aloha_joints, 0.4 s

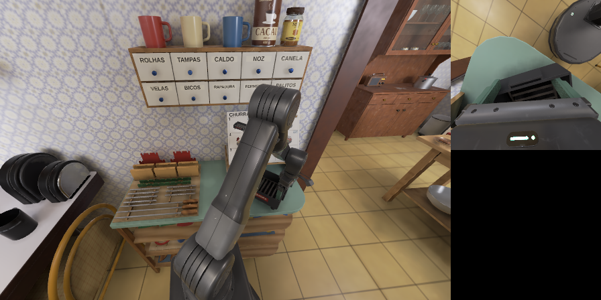R joints 51 48 86 0 47 -80, 336 -438 92, 0 0 -100, -48 88 0, 110. Torso joints 494. Base. Camera -83 -22 749, 77 -18 -61, -23 -97 0
[0.884, 0.832, 1.496, 0.006, 0.813, -1.389, 1.00, 0.494, 0.000, 0.000, 0.000]

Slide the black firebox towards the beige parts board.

[0.891, 0.853, 1.451, -0.007, 0.833, -1.691, 1.00, 0.494, 0.000, 0.000, 0.000]
